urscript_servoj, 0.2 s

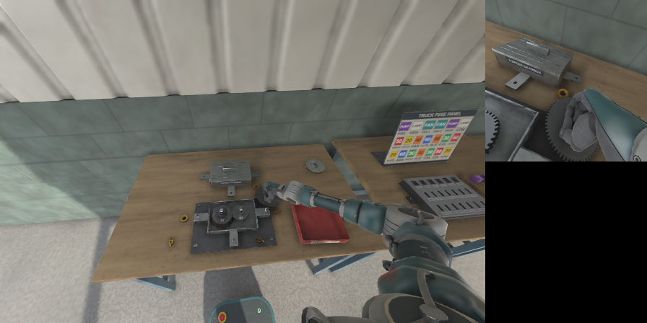R joints 41 52 -77 86 41 -25 64, 542 -182 842, -3 39 -92, 100 -5 -6, 0, tips 17 42 101, 20 55 101, 6 44 68, -10 40 61, -21 40 55. Torso joints 847. Base. Head -8 47. Camera 132 -15 1568, 67 -9 -73, -14 -99 0
servoj([0.7123, 0.9078, -1.3452, 1.5042, 0.7154, -0.4278, 1.1225])
rq_move(255)
set_thumb([0.017, 0.042, 0.101])
set_index([0.020, 0.055, 0.101])
set_middle([0.006, 0.044, 0.068])
set_ring([-0.010, 0.040, 0.061])
set_little([-0.021, 0.040, 0.055])
set_torso([0.847])
set_base([0.000, 0.000, 0.0000])
set_head([-0.1408, 0.8188])

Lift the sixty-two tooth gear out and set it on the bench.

servoj([0.7158, 0.9155, -1.3428, 1.5165, 0.7175, -0.4334, 1.1236])
set_thumb([0.020, 0.055, 0.095])
set_index([0.022, 0.044, 0.098])
set_middle([0.006, 0.044, 0.066])
set_ring([-0.010, 0.040, 0.059])
set_little([-0.021, 0.040, 0.053])
set_base([0.000, 0.000, -0.0003])
